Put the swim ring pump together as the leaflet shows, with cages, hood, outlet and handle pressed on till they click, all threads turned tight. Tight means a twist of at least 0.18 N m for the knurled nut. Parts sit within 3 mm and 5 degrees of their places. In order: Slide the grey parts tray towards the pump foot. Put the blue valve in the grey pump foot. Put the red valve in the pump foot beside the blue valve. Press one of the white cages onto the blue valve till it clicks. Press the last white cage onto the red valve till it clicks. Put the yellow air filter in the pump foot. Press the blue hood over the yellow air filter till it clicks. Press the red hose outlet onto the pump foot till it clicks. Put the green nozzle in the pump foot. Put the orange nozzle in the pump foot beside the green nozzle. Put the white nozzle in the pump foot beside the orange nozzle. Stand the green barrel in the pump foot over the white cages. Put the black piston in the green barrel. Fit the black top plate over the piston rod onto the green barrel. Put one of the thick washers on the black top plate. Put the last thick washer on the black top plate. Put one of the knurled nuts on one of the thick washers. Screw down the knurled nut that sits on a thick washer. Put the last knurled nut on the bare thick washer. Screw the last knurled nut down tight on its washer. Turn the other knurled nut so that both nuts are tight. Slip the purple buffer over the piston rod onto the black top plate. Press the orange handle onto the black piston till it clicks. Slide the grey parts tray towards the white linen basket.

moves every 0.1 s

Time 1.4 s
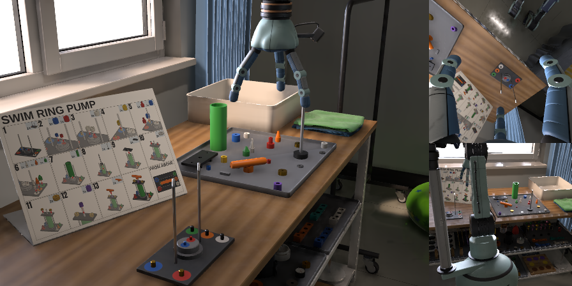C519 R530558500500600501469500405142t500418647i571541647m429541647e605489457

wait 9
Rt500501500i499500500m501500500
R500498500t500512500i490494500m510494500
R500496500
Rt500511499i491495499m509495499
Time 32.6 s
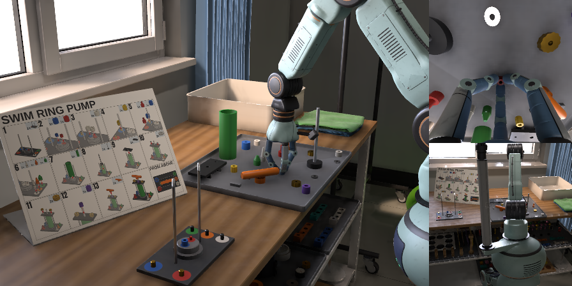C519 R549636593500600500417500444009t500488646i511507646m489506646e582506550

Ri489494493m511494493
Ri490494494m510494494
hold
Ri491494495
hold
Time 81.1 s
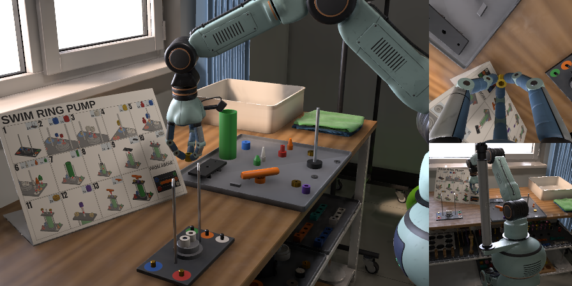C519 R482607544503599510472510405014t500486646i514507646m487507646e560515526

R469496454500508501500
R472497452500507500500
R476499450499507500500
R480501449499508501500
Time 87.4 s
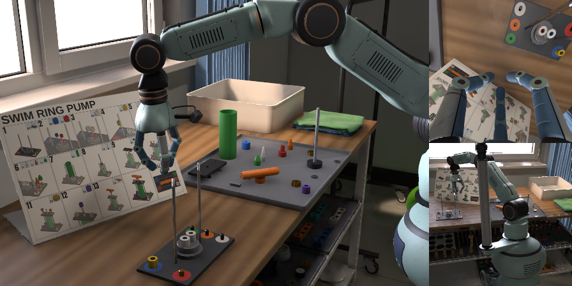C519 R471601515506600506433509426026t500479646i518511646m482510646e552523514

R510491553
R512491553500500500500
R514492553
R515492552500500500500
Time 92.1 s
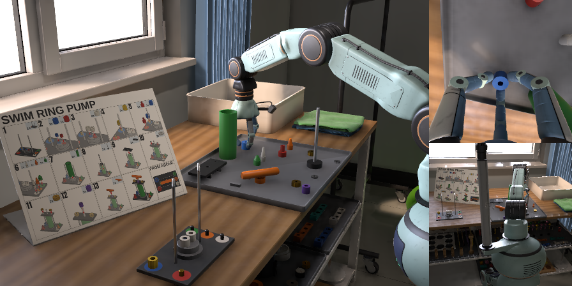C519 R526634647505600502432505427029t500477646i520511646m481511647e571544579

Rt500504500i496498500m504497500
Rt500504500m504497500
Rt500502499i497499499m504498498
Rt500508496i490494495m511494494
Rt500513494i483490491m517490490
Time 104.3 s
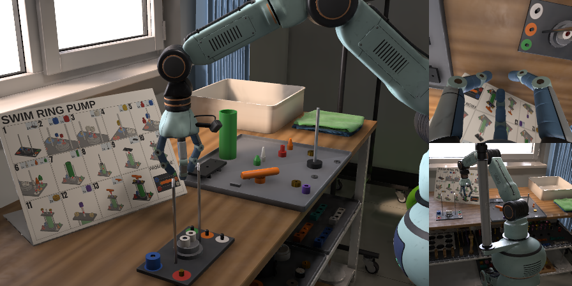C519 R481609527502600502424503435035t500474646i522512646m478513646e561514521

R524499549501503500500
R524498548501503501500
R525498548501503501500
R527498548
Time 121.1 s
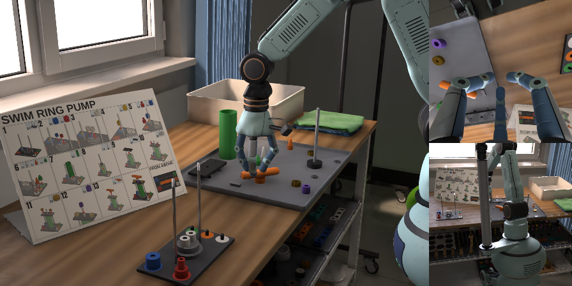C519 R525615543499600498405499470025t500479646i518510646m482510646e588495524

R505499554500502500500
R504499554500501499500
R504500553500501499500
R504500553
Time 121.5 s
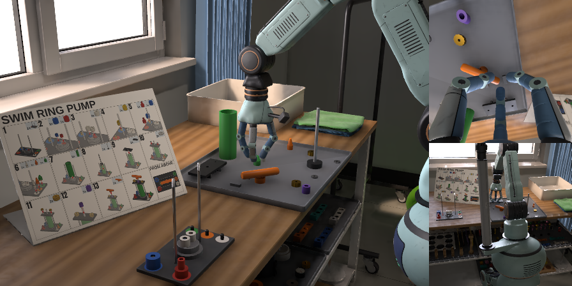C519 R527614567500600497404499472025t500479646i518510646m482510646e586497532

R505500553500501500500
R505501553499502499500
R505503553
R505506552500501500500
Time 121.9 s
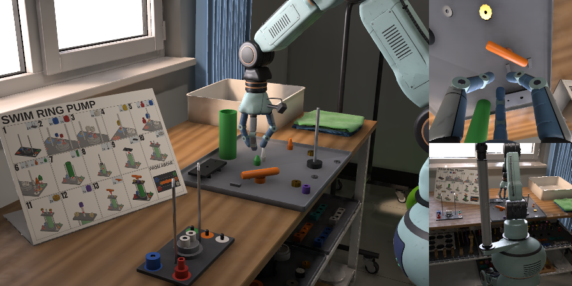C519 R529615590501600495404500473025t500479646i518510646m482510646e582503542

R507509550500502500500
R508515544
R507520536
R505523524500501500500
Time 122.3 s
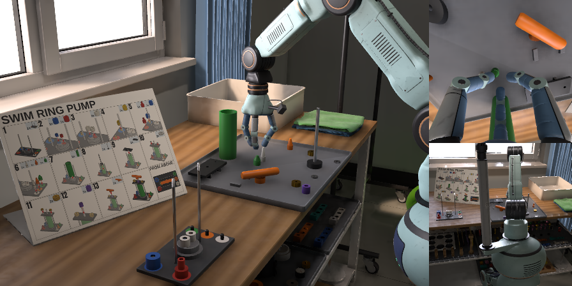C519 R533622608501600495403500475025t500479646i518510646m482510646e579511554

R503522514
R501517505
R501511501
R500506500
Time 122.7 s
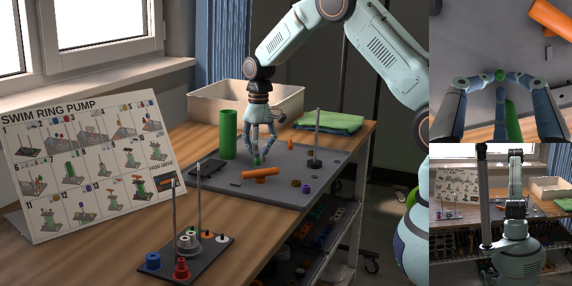C519 R533629610501600494403500476025t500479646i518510646m482510646e577515558

R500502500
hold
hold
hold
R499507500t500498500i502501500m498501500
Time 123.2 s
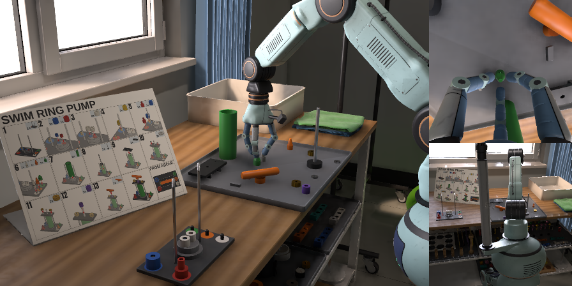C519 R533629610501600495403500476025t500479646i518510646m482510646e577515558

R499514501
R499515501
R499511500
R500507500
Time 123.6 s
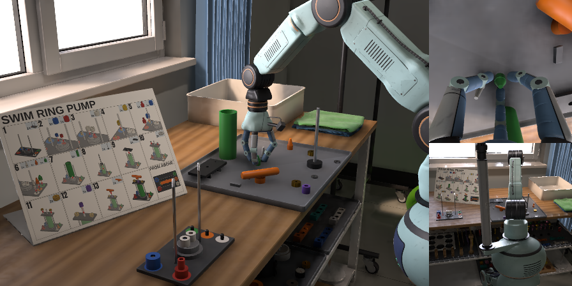C519 R533635610501600495403500476029t500477646i519511647m480511646e575518560

hold
R500500500
hold
Rt500505500i496497500m504498500
hold
Rt500505500m504498500
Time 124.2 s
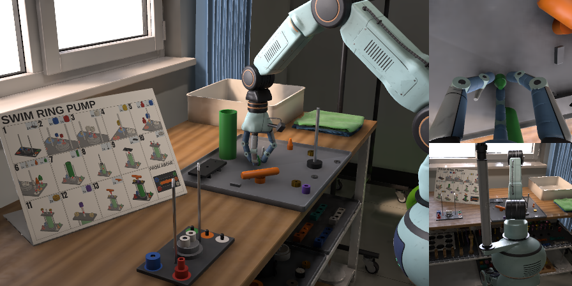C519 R533635610501600495403500476024t500481647i517510647m482510647e575518561

Rt500505500i495498500m504498500
Rt500505500i496498500m504498500
Rt500503500i495498500m504497500
Rt500503498i495497497m505497497
Rt500507496i490494494m510494494
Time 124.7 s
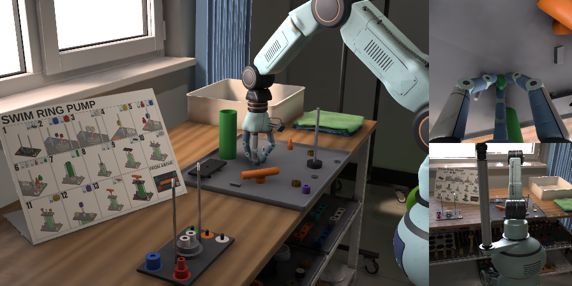C519 R533635610501600495403500476018t500484647i514508648m485509647e575518560

Rt500511494i486492491m514492491
hold
Rt500510495i487493493m513493493
hold
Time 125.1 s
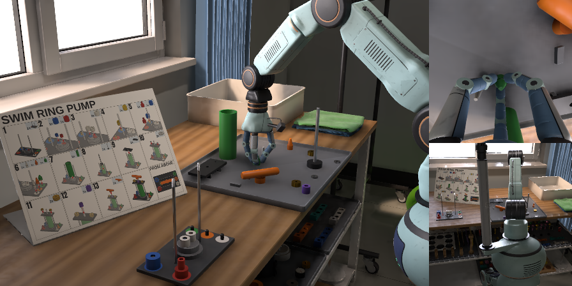C519 R533635610501600495403500476016t500485646i514507646m486508646e575518561

hold
R500490499
R498480497
R492474487500499500500
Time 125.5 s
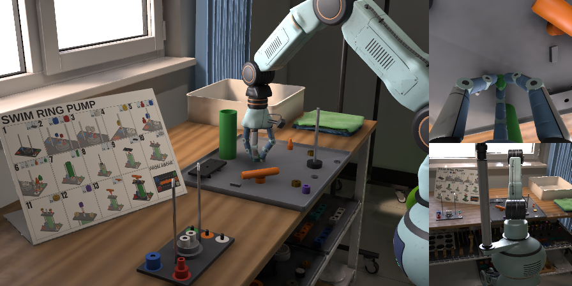C519 R532631610501600495403500476016t500485646i514507646m486508646e576516559

R485472476
R481477463500498500500
R479484454
R478490451500498500500
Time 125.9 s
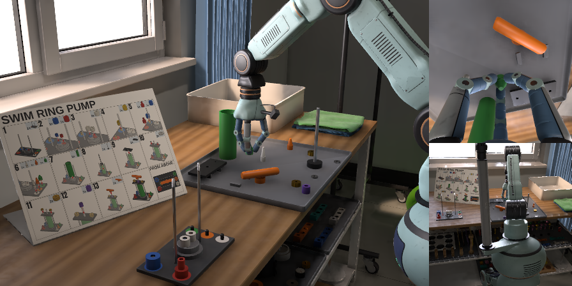C519 R525621595501600495404499473015t500485646i514507646m486508646e577509549

R479493450
R480495448499498500500
R480496448499498500500
R480497449499498500500
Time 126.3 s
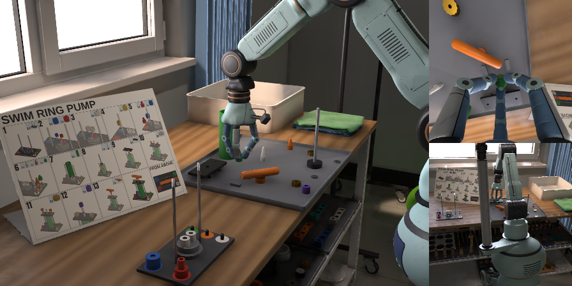C519 R516619573501600496404500471015t500485646i514507646m486509646e576506539

R480497448499498500500i487495493m512492493
R480497449499498500500
R479498449500498500500
R479498449500498500500
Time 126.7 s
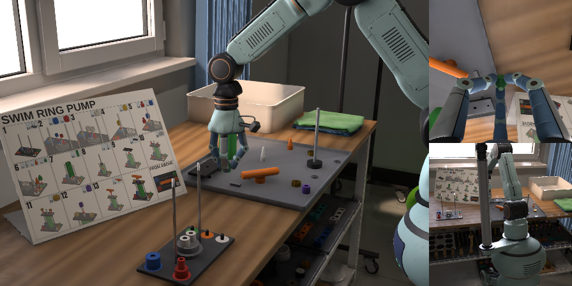C519 R508618553501600495405500468016t500485646i513508646m485508646e573505530

R479498449499498500500
R478499450499498500500
R476500450
R476501450499498500500
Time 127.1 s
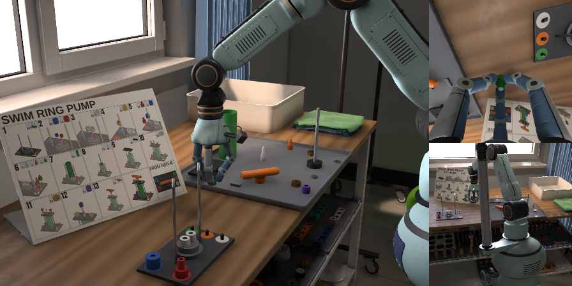C519 R497617528502600496406500465016t500485646i513508646m485508646e568507523

R477503451499498500500
R480508455
R484514459499498501500
R489520471
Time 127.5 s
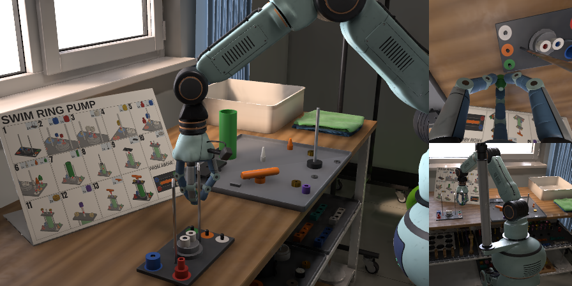C519 R488621507502600495407500463016t500485646i513508646m485508646e561513515

R494523483500499500500
R498520492i488493494m514493493
R500514497
R500508500
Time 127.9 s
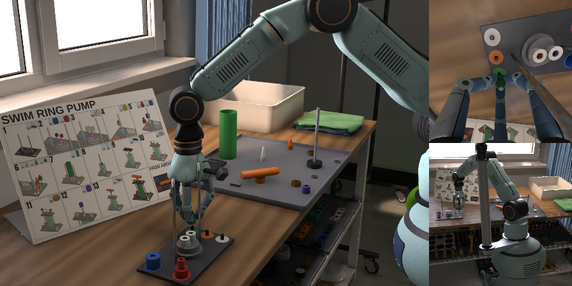C519 R487629503502600496408501462016t500485646i514508646m486508646e557517513

hold
hold
hold
hold
R501501501
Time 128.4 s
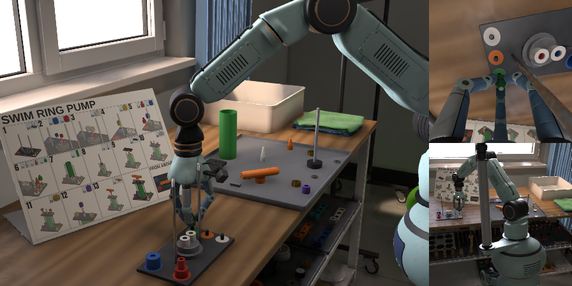C519 R487630503502600495408500462016t500485646i514508646m486509646e557518513

R502502502
R502502501
R501502500
R500503500
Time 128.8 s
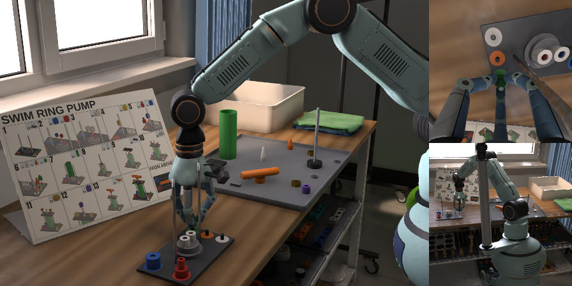C519 R487631503502600495408500462016t500485646i514508646m486509646e557518513

R500505500
R500505500
R500505500
R500505500
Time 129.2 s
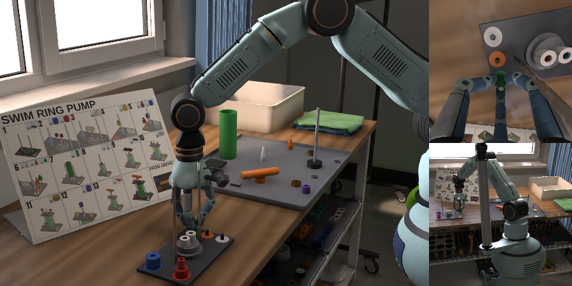C519 R487633503502600495408500462016t500485646i514507646m486509646e556518513

R500505500
R500504500
Ri487494493m513492493
hold
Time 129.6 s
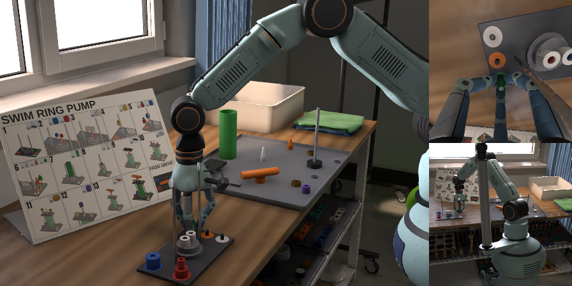C519 R487634503502600495408500462016t500485646i514507646m486509646e555519513

hold
Rt500505498i493497497m507496497
Rt500501500i500500501m501500500
Rt500498500i502501500m498501500
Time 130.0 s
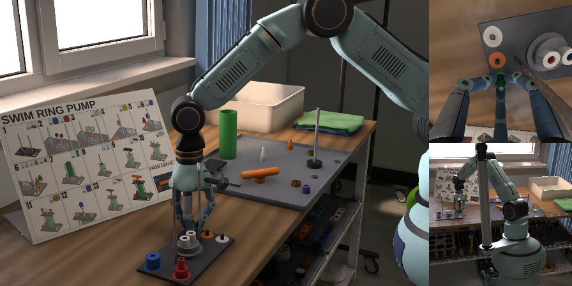C519 R487634503502600495408500462018t500484646i515508647m485509647e555519513

Rt500496500i503502500m496502500
Ri503502499
hold
Rt500498500i502501500
Rt500498500
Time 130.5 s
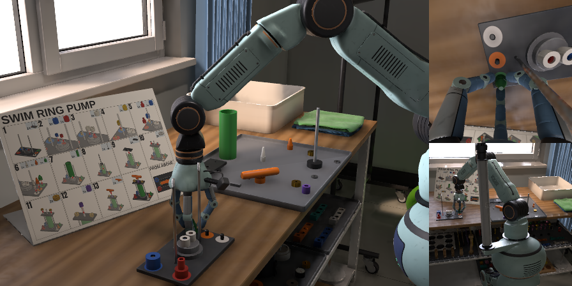C519 R487634503502600495408500462026t500480646i518510646m482511646e555519513

Ri501501500
hold
Rt500499500
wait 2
R500491500
R501481502
